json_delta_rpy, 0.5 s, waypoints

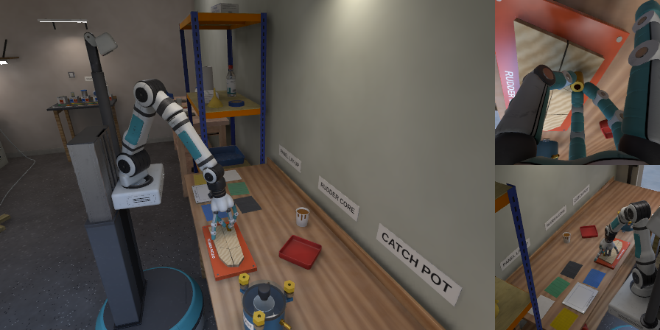R 451 -259 57, 18 -9 -98, 84 -50 20, 14, tips 0 -16 146, 96 -31 142, 9 11 146, -8 12 146, -91 -30 145. Base. Camera 325 -1250 780, 20 89 -40, 98 -22 -1

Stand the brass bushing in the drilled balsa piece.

{"arm": {"position": {"x": 5.3, "y": -3.5, "z": -11.8}, "rotation": {"roll": 5.5, "pitch": 9.2, "yaw": 0.5}, "grip": 0.00, "thumb": {"thumb_x": 0.0, "thumb_y": 8.2, "thumb_z": -4.7}, "index": {"index_x": -0.3, "index_y": 0.1, "index_z": 0.2}, "middle": {"middle_x": -3.7, "middle_y": -6.6, "middle_z": -4.0}, "ring": {"ring_x": 3.0, "ring_y": -5.0, "ring_z": -2.0}, "little": {"little_x": 0.3, "little_y": 0.2, "little_z": 0.2}}, "base": {"forward": -0.1, "left": 0.0, "turn_left": 0.0}}
